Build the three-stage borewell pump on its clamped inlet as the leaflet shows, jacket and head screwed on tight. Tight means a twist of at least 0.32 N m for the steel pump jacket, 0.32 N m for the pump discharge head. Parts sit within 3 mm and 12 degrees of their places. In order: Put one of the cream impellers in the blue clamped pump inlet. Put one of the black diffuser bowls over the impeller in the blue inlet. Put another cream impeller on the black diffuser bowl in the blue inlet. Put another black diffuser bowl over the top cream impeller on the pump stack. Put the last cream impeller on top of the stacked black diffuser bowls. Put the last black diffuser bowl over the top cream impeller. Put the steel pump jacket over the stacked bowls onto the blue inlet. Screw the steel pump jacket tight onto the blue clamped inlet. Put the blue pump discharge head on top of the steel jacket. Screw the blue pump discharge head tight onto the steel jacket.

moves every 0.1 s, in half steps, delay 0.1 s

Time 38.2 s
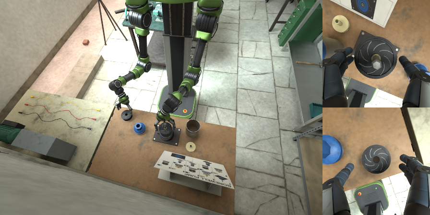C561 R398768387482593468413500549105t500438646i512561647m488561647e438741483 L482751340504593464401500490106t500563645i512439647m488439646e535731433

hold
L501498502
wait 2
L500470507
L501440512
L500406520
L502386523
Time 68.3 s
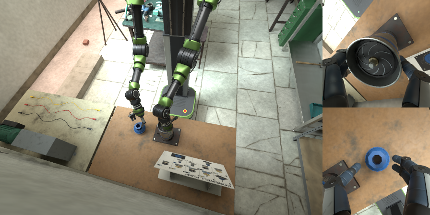C561 R429759357474592470424500565071t500456645i512544646m488544647e444687468 L482744339489596526541529413095t500557646i512445646m488445647e522661412

L497500502502626503500
L497500502502600503500t500477500i500516501m500515501
L498500504501564502500t500496501i500503501m500503501
L500500503503532500500t500501500i500499500m500499500
Lt500503500i500498500m500498500
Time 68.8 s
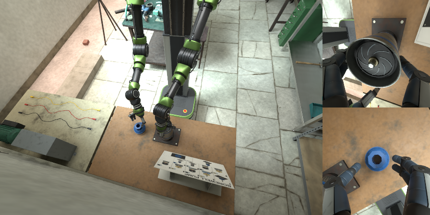C561 R429759357474592469424500565071t500456645i512544646m488544647e444687468 L482745339510596526469528409098t500558646i512443646m488443647e522662413

Lt500503500i500498501m500498501
L502498503t500506500i500495501m500496501
Lt500508500i500493501m500493501
Lt500506500i500494500m500493500
Li500497500
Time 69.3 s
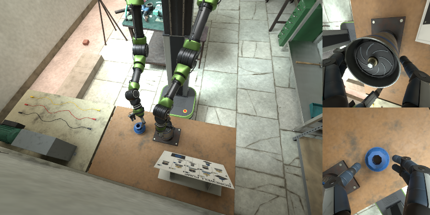C561 R429759357475592470424500565071t500456645i512544646m488544647e444687468 L482745339511596527466529411115t500566645i512434647m488434647e522661412

Li500501500m500501500
hold
L505496504
hold
hold
L502498503
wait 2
L502498503500472500500
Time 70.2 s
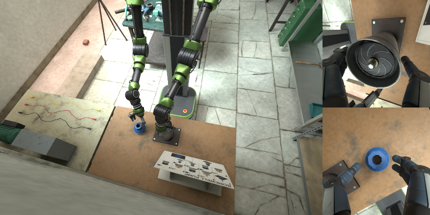C561 R429759357474592470424500565071t500456645i512544646m488544647e444687468 L482745339511596528467530411117t500568645i512434647m488434647e523661413

L504498502500438500500
L505498504500402500500
L507496502498380501500
L508496504497366500500
L508498504499362498500
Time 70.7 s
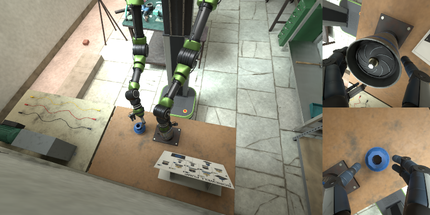C561 R429759357475592470424500565071t500456645i512544646m488544647e444687468 L482745339497595530511530405117t500568645i512434647m488434647e523661413

L505498504499360498500
L505498504499360498500
L505496506499360498500
L503496508500360500500
L503498508500360500500
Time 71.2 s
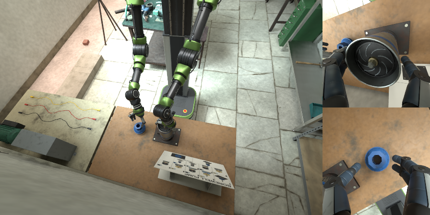C561 R429759357474592470424500565071t500456645i512544646m488544647e444687468 L483745339473596512587529461117t500568645i512434647m488434647e523662413

L503498508500360500500
L503498508502360499500
L500498507502360499500
L499496506502362499500
L499496506500362500500
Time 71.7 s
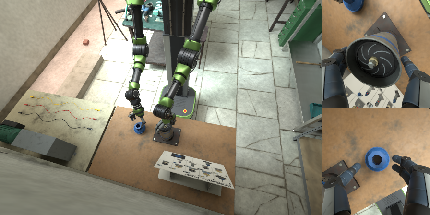C561 R429759357474592470424500565071t500456645i512544646m488544647e444687468 L482745340476596483578530555117t500568645i512434647m488434647e522661413

L499496506500360500500
L499498506500360500500
L499498506500360500500
L498498504501360502500
L498498504501360502500
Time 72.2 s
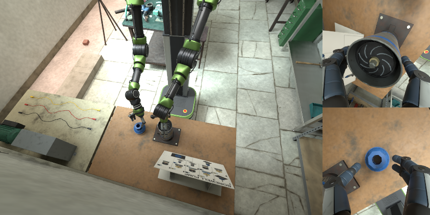C561 R429759357474592470424500565071t500456645i512544646m488544647e444687468 L482745340503595470493530595117t500568645i512434647m488434647e522661412

L498498501501360502500
L500498500500360500500
L500498500498360501500
L500498500498360501500
L500498500498360501500
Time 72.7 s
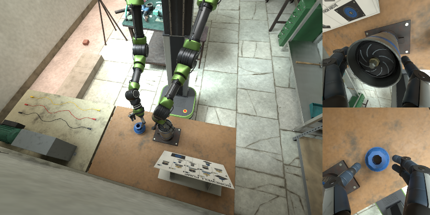C561 R429759357474592470424500565071t500456645i512544646m488544647e444687468 L482745339527595487415530542117t500568645i512434647m488434647e522660412

L502496499498360501500
L502498499498364501500
L502498499498378501500
L502498499498398501500t500496500i500504500m500503500
L500496500498432501500t500488500i500511500m500511500
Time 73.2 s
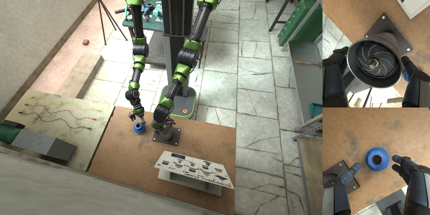C561 R429759357475592470424500565071t500456645i512544646m488544647e444687468 L482745339526595516419530450117t500568645i512434647m488434647e523661412

L501498502498464501500t500488500i500511500
L501498504500486500500t500489500i500511500m500501500
Lt500495501i500503501m500503501
Lt500481502i500513502m500515502
Lt500467499i500523501m500528501
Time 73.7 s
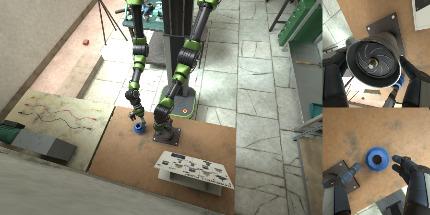C561 R429759357474592470424500565071t500456645i512544646m488544647e444687468 L482745339519596523438529428100t500558645i512442647m488440647e523661412

Lt500463497i500528500m500529500
Lt500461495i500529499m500529499
L501498504500518497500m500528500
L499498506500548497500
L500498507502586499500t500462496
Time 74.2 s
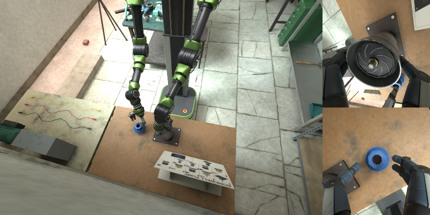C561 R429759357474592470424500565071t500456645i512544646m488544647e444687468 L482745339519596521436529429095t500557645i512445646m488444646e523662413

L500498510502616499500
L500498510502636499500
L501498512502646499500
L503498510502650499500
L505498511502650499500
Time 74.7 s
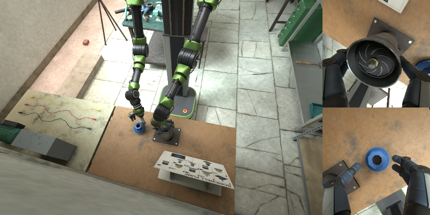C561 R429759357474592470424500565071t500456645i512544646m488544647e444687468 L482745339529596500404529498095t500557645i512446646m488445647e523662413

L507498510500650497500
L507498510500650497500
L509498509500650497500
L509498506500650497500
L511498505499650498500
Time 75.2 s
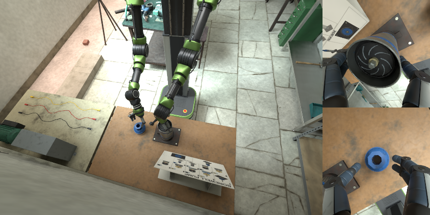C561 R429759357475592470424500565071t500456645i512544646m488544647e444687469 L482745340513596474456529585095t500557645i512446646m488445647e523661412

L511498502499650498500
L510498500499650498500
L512498499499648498500
L510498497497648500500
L508500497498650501500
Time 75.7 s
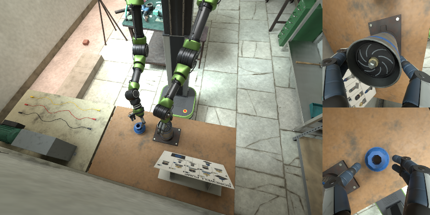C561 R429759357475592470424500565071t500456645i512544646m488544647e444687468 L482745340483596477557529577095t500557645i512446646m488445647e522660412

L506498495498650501500
L505498494498650501500
L504498495498650501500
L501498494498650501500
L499500496500650503500
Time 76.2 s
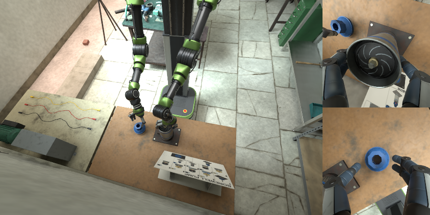C561 R429759357475592469424500565071t500456645i512544646m488544647e444687468 L483745340473596509592529474095t500557645i512446646m488445647e522660412

L499500496500650503500
L498498497500650503500
L496498498501650504500
L496498501502640503500
L496498501502624503500
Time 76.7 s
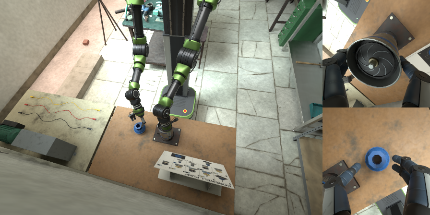C561 R429759357474592470424500565071t500456645i512544646m488544647e444687468 L483745339496596529517529406095t500557645i512446646m488445647e522661413

L497498502501592502500t500480501i500514501m500513501
L500498503501556502500t500501500i500501500m500500501
L500498503503526500500t500502500i500499500m500499500
Lt500503500i500498500m500498500
Lt500503500i500498500m500498500
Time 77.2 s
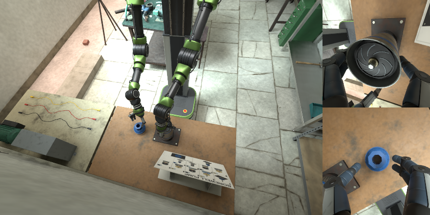C561 R429759357474592470424500565071t500456645i512544646m488544647e444687468 L482745339511596526467528410100t500559645i512443646m488441646e522662413

L502498503503500500500t500507500i500494501m500494501
Lt500507500i500491500m500491500
Li500492500m500492500
Li500497500m500498500
L504498505500486500500i500501500m500502500
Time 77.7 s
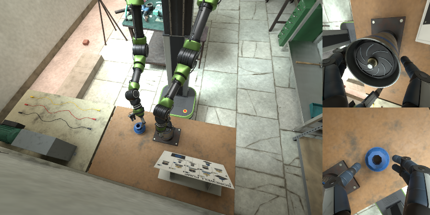C561 R429759357474592470424500565071t500456645i512544646m488544647e444687468 L482745339511596527466529411118t500567645i512433646m488432646e522661412

L505498504500458500500
L505498504500424500500t500500501
L507496502500394500500
L507496502499374498500
L507498502499364498500
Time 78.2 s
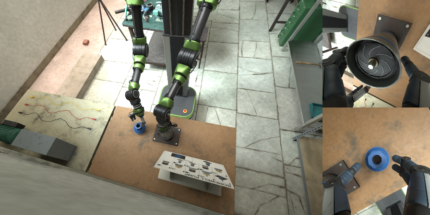C561 R429759357475592470424500565071t500456645i512544646m488544647e444687468 L482745339497595530509530405117t500568646i512434646m488434647e523661412

L506498505499360498500
L506498505499360498500
L505498506499360498500
L505498506499360498500
L503496508499360498500
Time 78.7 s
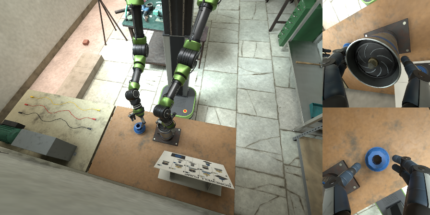C561 R429759357474592470424500565071t500456645i512544646m488544647e444687468 L483745339475596516582530450117t500568646i512434646m488434647e523661413

L503496508500360500500
L503496508500360500500
L502498506500362500500
L500498507502362499500
L500498507502360499500
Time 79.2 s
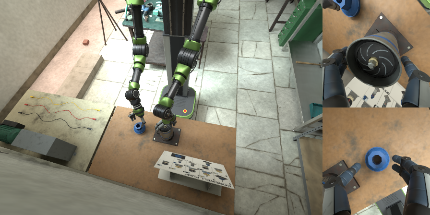C561 R429759357474592470424500565071t500456645i512544646m488544647e444687468 L482745340474595486584530545117t500568646i512434646m488434647e523661413

L499498506500360500500
L499498506500360500500
L499498506500360500500
L498496504501360502500
L498496504501360502500
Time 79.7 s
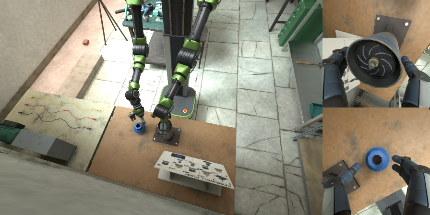C561 R429759357474592470424500565071t500456645i512544646m488544647e444687468 L482745340502595470495530595117t500568646i512434646m488434647e522661412

L498498501501360502500
L498498501500360500500
L500498500500360500500
L500498500498360501500
L500498500498360501500
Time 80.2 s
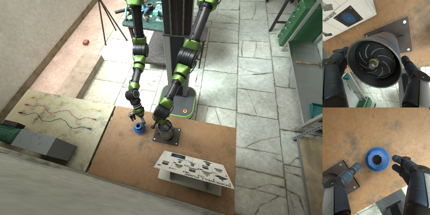C561 R429759357474592470424500565071t500456645i512544646m488544647e444687468 L482745339527595487415530544117t500568646i512434646m488434647e522660412

L502498499498362501500
L502498499498362501500
L502498499498368501500
L503498500498382501500
L503498500498410501500t500493500i500508500m500508500
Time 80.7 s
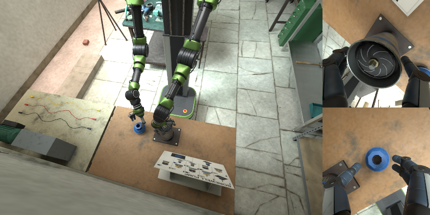C561 R429759357474592470424500565071t500456645i512544646m488544647e444687468 L482745339527595513414530459117t500568646i512434646m488434647e522660412

L501498502498446501500t500489500i500513500m500512500
L501496502497474500500t500489500i500513500m500512500
L501496504t500489499i500501500m500499500
Lt500490501i500508501m500508501
Lt500476501i500519501m500520501
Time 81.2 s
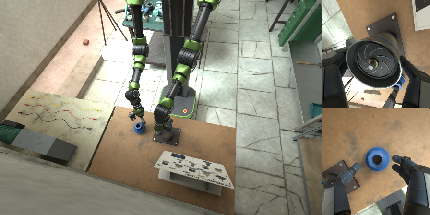C561 R429759357474592470424500565071t500456645i512544646m488544647e444687468 L482745339519596522438529427099t500559645i512444646m488442646e523661413

Lt500464499i500531500m500532500
Lt500464498m500529500
L501498504502504499500
L500498503502528499500i500527499m500526500
L499498506502558499500
